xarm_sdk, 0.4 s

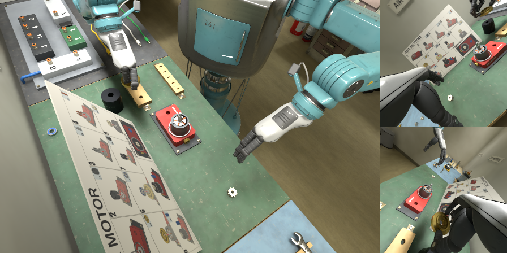R 522 -140 145, 0 -1 -100, 66 75 -1, 28, tips 17 17 108, 17 77 108, 6 45 63. L 556 247 143, 1 0 -100, -83 55 0, 96, tips 15 12 123, 24 -106 124, 6 -107 125. Base. Camera 879 171 621, -52 -17 -84, -42 91 8
right.set_servo_cartesian([521.8, -139.9, 145.1, -179.7, 0.3, 138.4])
right.set_gripper_position(252)
right.move_thumb(16.5, 17.4, 108.2)
right.move_index(16.7, 77.2, 108.0)
right.move_middle(6.2, 44.6, 63.1)
left.set_servo_cartesian([556.1, 246.8, 143.1, -179.8, 0.2, -123.5])
left.set_gripper_position(850)
left.move_thumb(14.8, 12.0, 122.6)
left.move_index(24.0, -105.7, 124.0)
left.move_middle(6.1, -106.6, 125.2)
base.move(0.0, 0.0, 0.0)

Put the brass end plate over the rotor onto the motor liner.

right.set_servo_cartesian([526.0, -21.0, 142.6, -180.1, 0.1, 125.4])
right.set_gripper_position(119)
right.move_thumb(17.5, 33.8, 102.3)
right.move_index(18.9, 59.6, 101.6)
right.move_middle(6.2, 44.6, 63.0)
left.move_thumb(14.8, 12.1, 122.6)
left.move_index(23.6, -105.1, 124.1)
left.move_middle(6.1, -106.7, 125.2)
base.move(0.1, 0.1, 0.0)
